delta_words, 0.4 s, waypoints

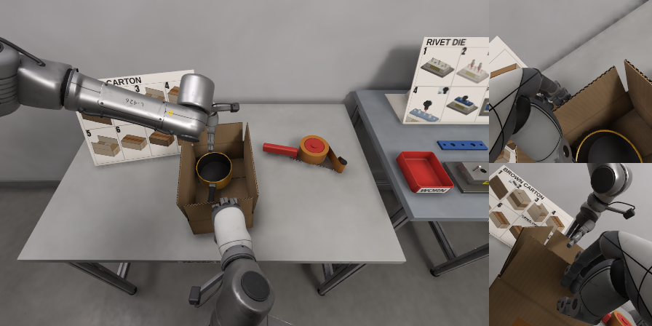R -53 560 260, -11 85 52, -17 -53 83, 14, tips 16 35 134, 24 65 135, 6 65 135, -11 67 132. L -98 544 539, 2 99 -11, 10 -11 -99, 104, tips 9 11 133, 24 -113 135, 7 -113 135, -12 -114 131. Base. Head 0 52. Camera 1508, 0 79 62, 100 0 0

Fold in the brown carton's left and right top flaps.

R right 1 near 1 tipaway 0 open 1t500500500i501500500m500501500r500500500 L up 1 tipaway 0t500500500m500500500r500500500 B500499500
